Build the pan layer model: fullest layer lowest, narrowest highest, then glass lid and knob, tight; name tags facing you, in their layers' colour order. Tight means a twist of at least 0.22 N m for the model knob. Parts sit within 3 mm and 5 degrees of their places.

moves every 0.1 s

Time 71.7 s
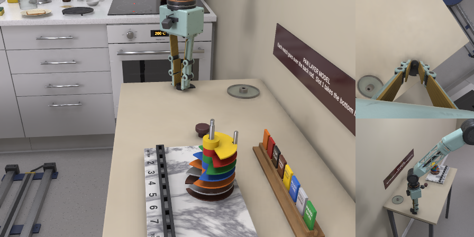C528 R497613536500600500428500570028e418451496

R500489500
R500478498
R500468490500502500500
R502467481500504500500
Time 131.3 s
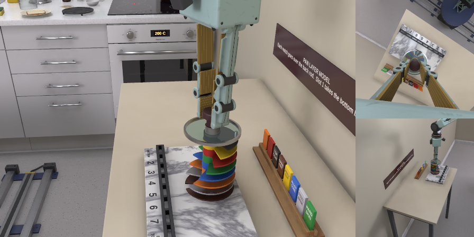C528 R512572399500600500453500588035e410429417

hold
R500500500500504500500
R500500500500513500500
R500500500500523500500
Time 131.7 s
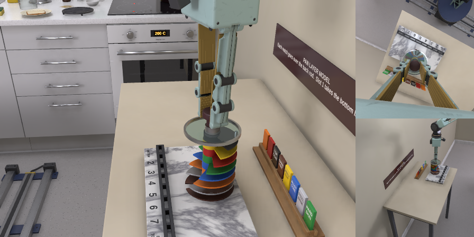C528 R512572399500600500465500594035e410429417

R500500500500532500500
R500500500500538500500
R500501499500540500500
R500501499500540500500
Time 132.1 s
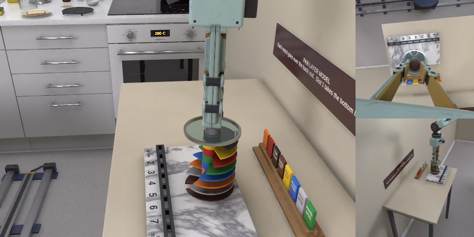C528 R512572399500600500521500598035e411429417

R500501500500540500500
R500501500500540500500
R500501500500540500500
R500501500500540500500
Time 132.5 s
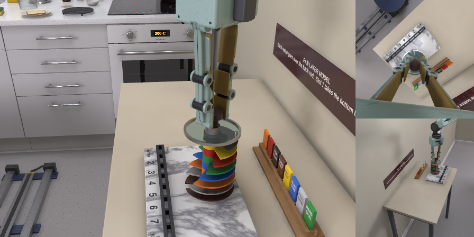C528 R512572399500600500572500569035e411429417

R500501500500540500500
R500501499500540500500
R500501499500541500500
R500501500500541500500
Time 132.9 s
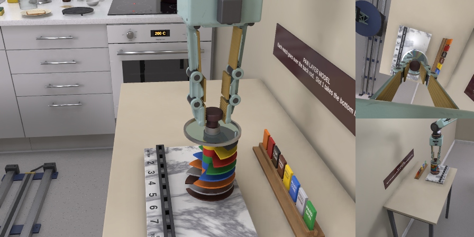C528 R512572399500600500599500516035e411429417

R500501500500541500500
R500501500500540500500
R500501499500541500500
R500501500500541500500
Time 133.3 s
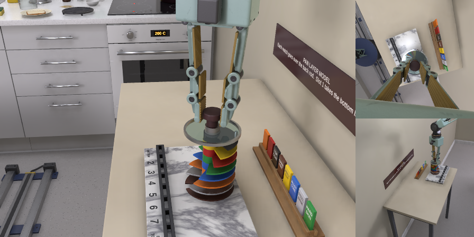C528 R512572399500600500590500457035e411429417

R500501500500541500500
R500501500500532500500
R500501499500519500500
R500501500500511500500
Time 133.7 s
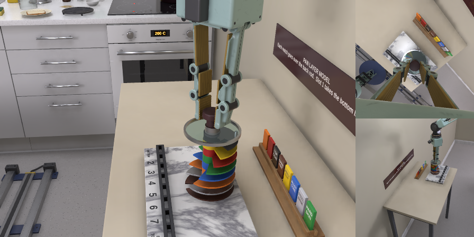C528 R512572399500600500568500427035e411429417

R500501500500510500500
R500501500500510500500
R500501500500510500500
R500501500500508500500
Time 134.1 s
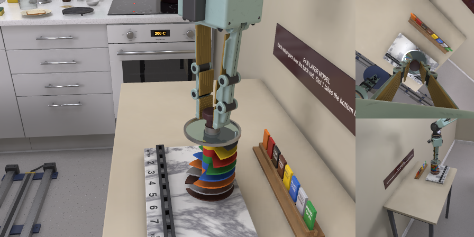C528 R512572399500600500559500419035e411429417

hold
hold
hold
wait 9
R500501500500501500510
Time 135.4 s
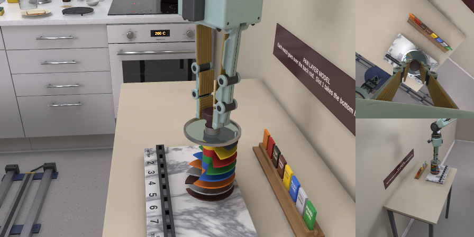C528 R512572399500600500557500418035e411429417

hold
hold
hold
R500496500
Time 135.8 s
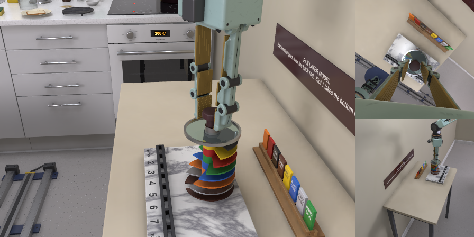C528 R512572399500600500556500417045e411429417

R500487500
R500477500
R501469500500499500500
R506469501500497500475
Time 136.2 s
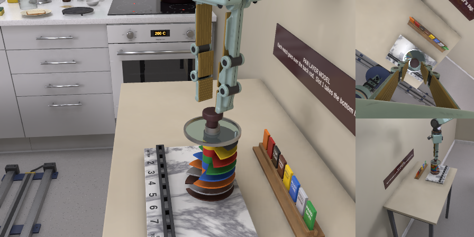C528 R512562399500600500557500418045e408426418

R515478504500492500500
R526489508500486500500
R541498511500479501500
R550503513500474501500
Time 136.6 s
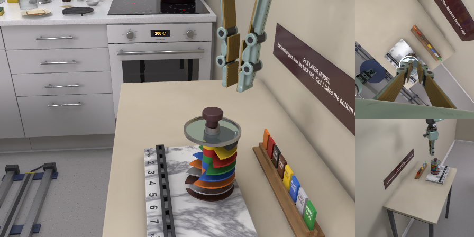C528 R525556403499600500575500434020e413431419

R552511513500471500500
R546520513500470499500
R537533510500470498500
R529546507501470498500
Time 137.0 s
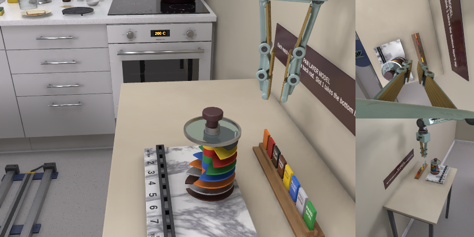C528 R543566407498600500596502473020e430449421

R524553506501470498500
R520555505500473498500
R514554505500480498500
R508547503500487498500
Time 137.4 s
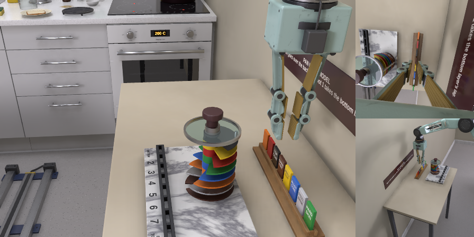C528 R550586409498600500600502505020e440464422

R503535500
R501523500
R500512500
R500504500
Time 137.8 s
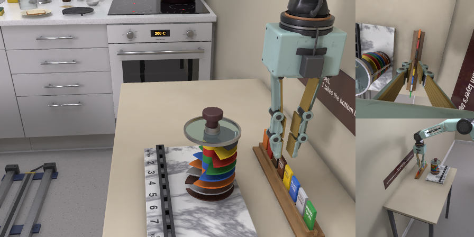C528 R551597410499600500600501510020e443468421

R500500500500500499500
hold
hold
hold
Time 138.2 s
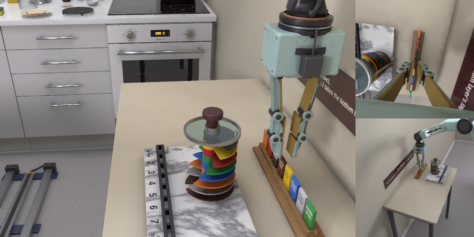C528 R551597410500600500600500510020e442468421

R501508500
R501516501
R501520501
R500516500
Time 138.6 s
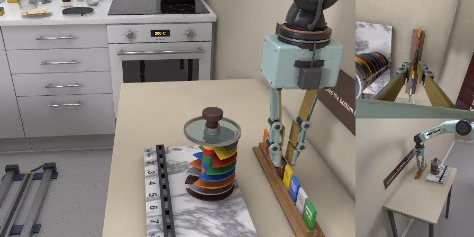C528 R551603410500600500600500510020e444471421

R500509499
hold
hold
R500500501500500500480
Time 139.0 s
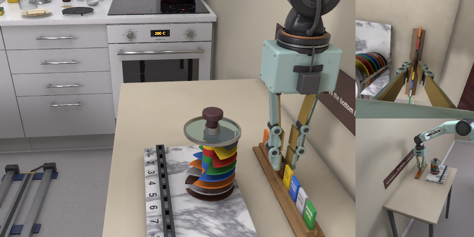C528 R551605410500600500600500510020e444472421

hold
hold
hold
hold
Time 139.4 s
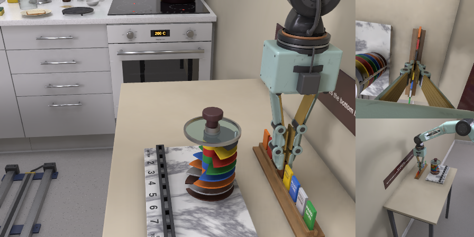C528 R551605410500600500600500510004e444472421

hold
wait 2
R500490500
R500479500
R499465500
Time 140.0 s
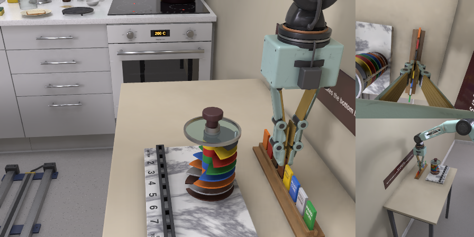C528 R551601410500600500600500510004e443470421

R499461500
R493467503
R486480508
R474492516
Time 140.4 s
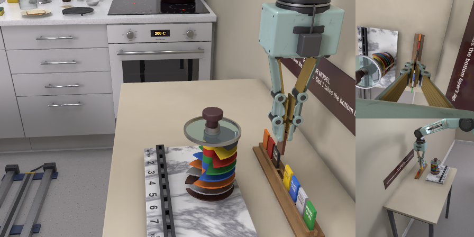C528 R548587411500600500600500510004e438461423

R463499522
R453503526
R449503528
R447503526
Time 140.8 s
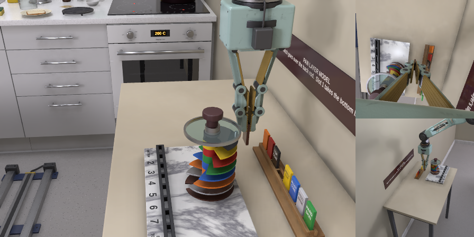C528 R529588422502600499600498510004e426444429

R445503520
R443503512
R442503506501499503500
R443503502
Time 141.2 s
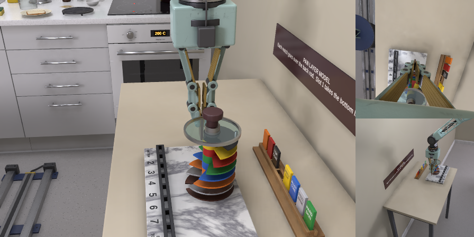C528 R505590428502600499599498510004e413429432

R447504501
R458507501
R472511500
R486516500
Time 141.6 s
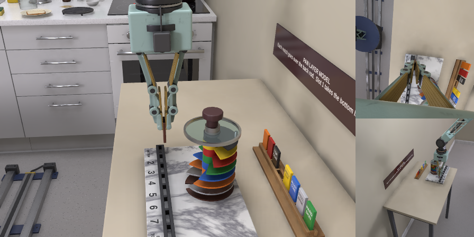C528 R487593429501600500599499511004e405422432

R495517500
R500512500
hold
R500499499500500499500
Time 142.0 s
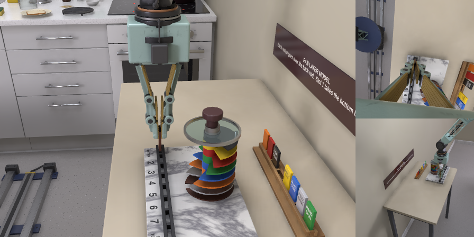C528 R485598429499600500599501511004e408425432

hold
R500500500
hold
hold
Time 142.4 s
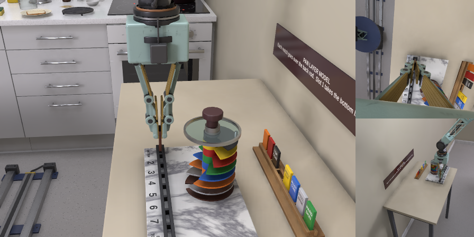C528 R485597428500600500599500511004e407424432

hold
R501500501
hold
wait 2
R499501500
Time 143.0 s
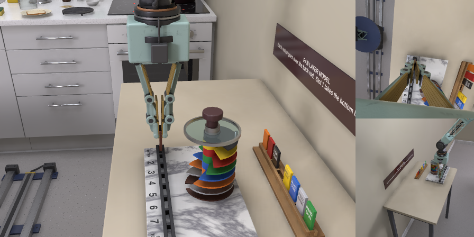C528 R486597429500600500599500511004e407424432

R499502500
R500504500
R500504500
R500505500
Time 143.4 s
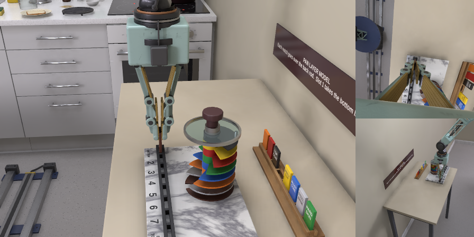C528 R485599429500600500599500511004e408425432

R500504500
R500504500
R500504500
R500504500
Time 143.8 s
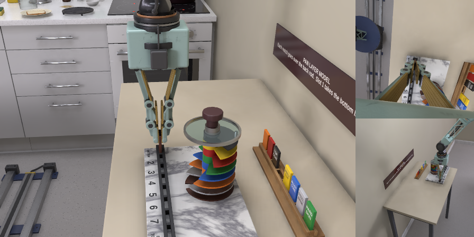C528 R485601429500600500599500511004e409426432

hold
hold
hold
R500500500500500500510
R500500500500500500508
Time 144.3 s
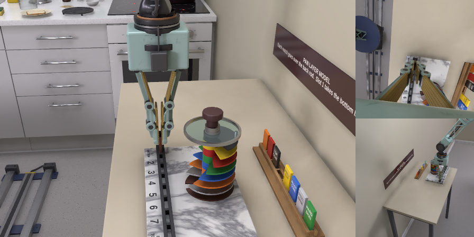C528 R485601429500600500599500511005e410426432

hold
hold
R500494500
R500484500
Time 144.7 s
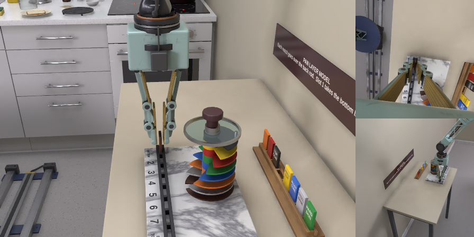C528 R485601429500600500599500511014e409426432

R504476500500500500506
R510476499
R524484498
R539493498
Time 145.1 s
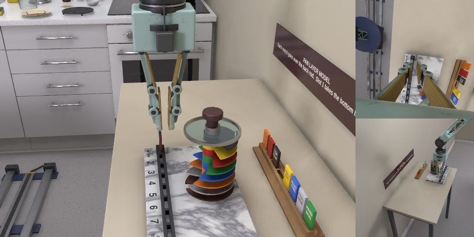C528 R490591428500600500599500511014e406424432

R553500497
R561503496
R563502491
R563503485
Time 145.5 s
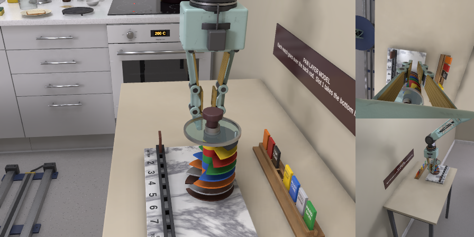C528 R514591426498600500599502511020e420437431

R558503474
R551503463
R543502453
R537502447
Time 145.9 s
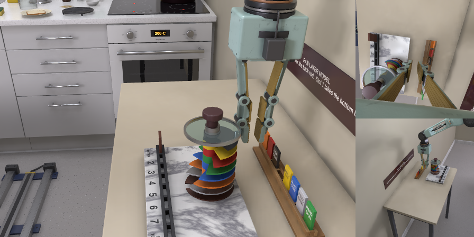C528 R536591412498600500599502511020e433454423

R533503444
R532503444
R528503450499501498500
R522505460
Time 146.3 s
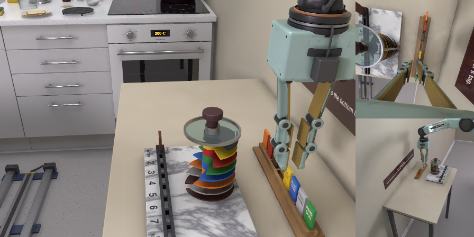C528 R550591389498600501599502510020e441469410

R514510474
R507515486
R503515495
hold
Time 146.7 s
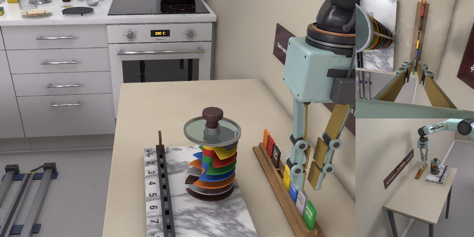C528 R554596382499600501600501510020e444477405

R500502500
hold
hold
R500508501
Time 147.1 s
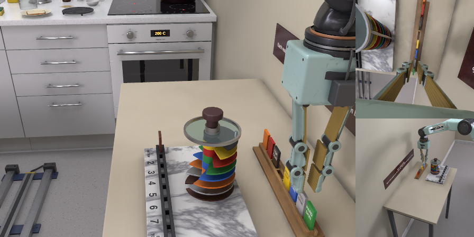C528 R554597382500600500600500510020e444476406

R500516501500501500500
R500521501
R500518500
R500509500
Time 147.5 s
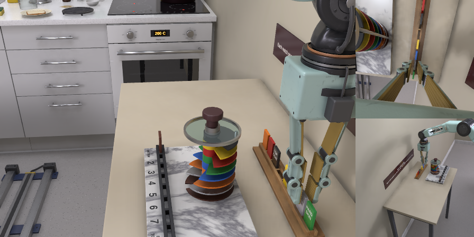C528 R554604382499600500600501509020e446479406

hold
R500499500
R500500500500500499480
hold
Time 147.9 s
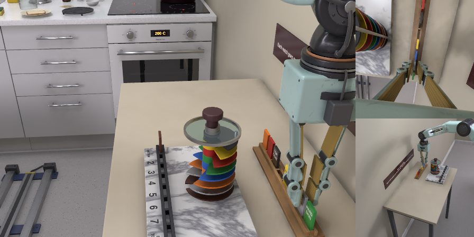C528 R554605382500600500600500509020e445479406

R500499500500500500500
hold
hold
hold
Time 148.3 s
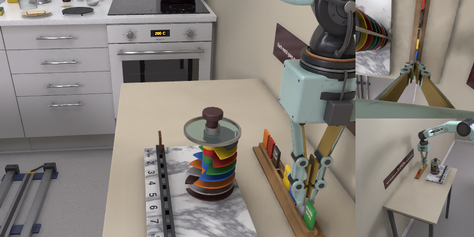C528 R554605382500600500600500509004e446479406

hold
hold
R500489500
R500477500
R499462501
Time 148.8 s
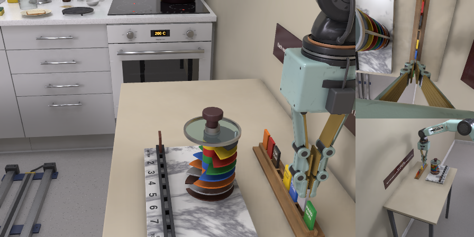C528 R554598382500600500600500509004e444477406

R496455502
R486452507
R477453513
R471453517
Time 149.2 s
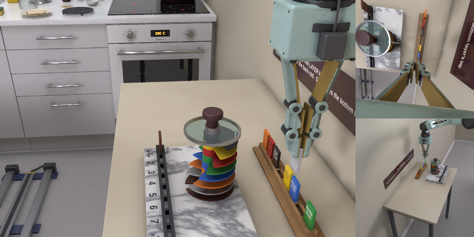C528 R547578386502600500600498509004e437462408

R468452518
R464454519
R461458521501499502500
R456469525
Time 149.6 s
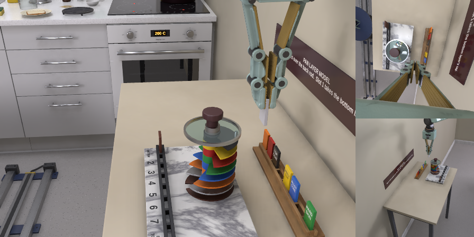C528 R533561393502600499600498510004e421440414

R451480528
R448491529
R446498529
R448506529
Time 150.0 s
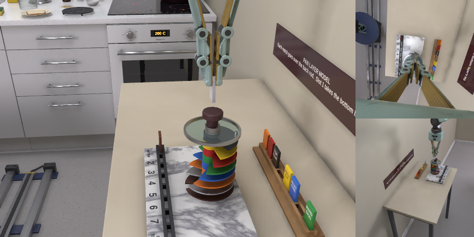C528 R511556406503600499599497510004e403422422

R453514527501499503500
R461528522
R468541518
R474552515
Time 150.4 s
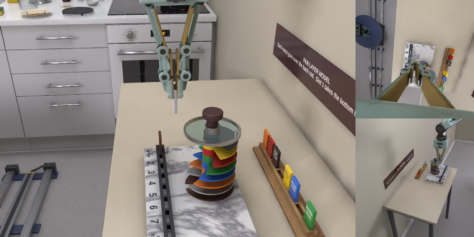C528 R493570416501600500599499511004e396416426

R478555512
R485555508
R490552505
R496540503
